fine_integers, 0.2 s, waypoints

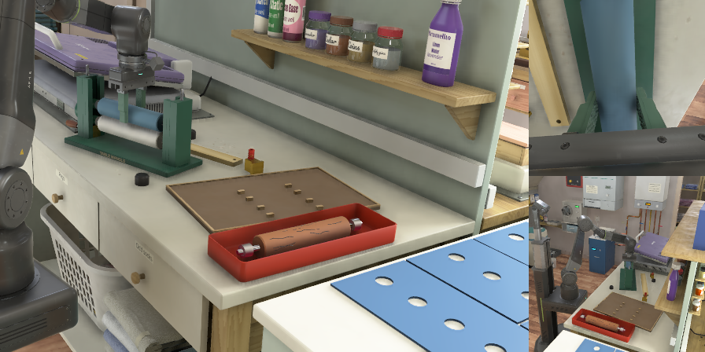R 499 170 101, 0 0 -100, -98 -18 0, 44. Camera -444 -1162 570, 69 64 -35, 70 -71 7
49896,17008,10062,24090,-20121,24,4350

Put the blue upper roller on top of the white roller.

49841,17013,10006,24084,-20117,30,6451
